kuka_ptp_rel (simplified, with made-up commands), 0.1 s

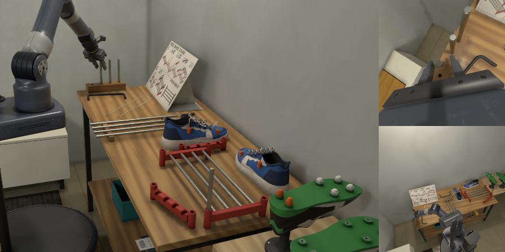R joints -41 48 80 -15 21 22, 541 386 137, 46 27 -84, 52 -86 0, 42. Torso joints 517. Base. Camera -407 -1671 765, 56 73 -39, 81 -59 5

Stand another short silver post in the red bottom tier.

PTP_REL {A1 0.03, A2 0.18, A3 -0.11, A4 -0.01, A5 -0.07, A6 -0.01}
